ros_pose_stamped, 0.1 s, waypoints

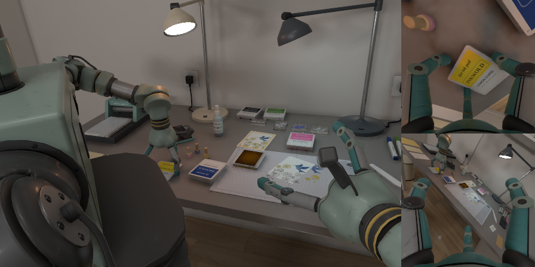R 426 -117 1025, 21 96 -18, 98 -22 -1, 142, tips 0 -82 147, 71 41 147, -71 41 147. L 322 465 764, 2 3 -100, 26 -97 -3, 90, tips 0 56 146, 39 -22 146, -50 -31 145. Camera 128 -442 1309, 30 85 -43, 92 -37 -8
right_pose: {position: {x: 0.4262, y: -0.1171, z: 1.0246}, orientation: {x: -0.602, y: -0.479, z: -0.498, w: 0.402}}
right_gripper: {position: 0.1421}
right_thumb: {thumb_x: 0.0000, thumb_y: -0.0818, thumb_z: 0.1467}
right_index: {index_x: 0.0707, index_y: 0.0408, index_z: 0.1468}
right_middle: {middle_x: -0.0707, middle_y: 0.0408, middle_z: 0.1467}
left_pose: {position: {x: 0.3223, y: 0.4654, z: 0.7642}, orientation: {x: -0.991, y: -0.130, z: -0.013, w: 0.014}}
left_gripper: {position: 0.0903}
left_thumb: {thumb_x: 0.0000, thumb_y: 0.0562, thumb_z: 0.1458}
left_index: {index_x: 0.0388, index_y: -0.0224, index_z: 0.1460}
left_middle: {middle_x: -0.0498, middle_y: -0.0308, middle_z: 0.1454}

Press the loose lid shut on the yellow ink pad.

right_pose: {position: {x: 0.4258, y: -0.1166, z: 1.0246}, orientation: {x: -0.601, y: -0.479, z: -0.498, w: 0.401}}
left_pose: {position: {x: 0.3220, y: 0.4656, z: 0.7602}, orientation: {x: -0.991, y: -0.133, z: -0.020, w: 0.013}}
left_gripper: {position: 0.0764}
left_thumb: {thumb_x: 0.0000, thumb_y: 0.0533, thumb_z: 0.1468}
left_index: {index_x: 0.0411, index_y: -0.0240, index_z: 0.1461}
left_middle: {middle_x: -0.0454, middle_y: -0.0262, middle_z: 0.1465}
